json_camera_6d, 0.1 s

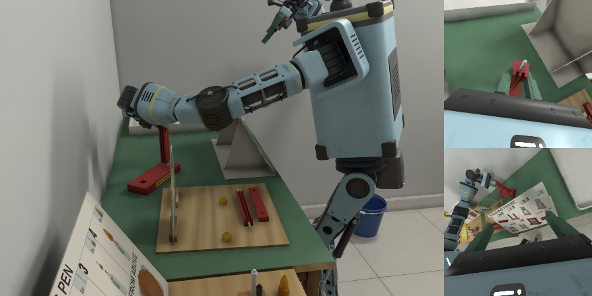R 188 -466 1629, -62 78 -9, -7 6 100, 110. L -217 -81 1422, 34 34 87, 90 15 -41, 26. Base. Camera 652, -1 -93 -38
{"right": {"position": [0.188, -0.466, 1.629], "rotation": [-0.779, -0.627, -0.015, -0.070, 0.062, 0.996], "gripper": 0.110}, "left": {"position": [-0.217, -0.081, 1.422], "rotation": [0.275, -0.926, 0.257, 0.898, 0.152, -0.413], "gripper": 0.026}, "base": [0.000, 0.000, 0.000]}

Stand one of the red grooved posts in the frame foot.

{"right": {"position": [0.188, -0.466, 1.629], "rotation": [-0.778, -0.627, -0.015, -0.070, 0.062, 0.996], "gripper": 0.110}, "left": {"position": [-0.217, -0.076, 1.423], "rotation": [0.274, -0.927, 0.258, 0.898, 0.150, -0.413], "gripper": 0.000}, "base": [0.000, 0.000, 0.000]}
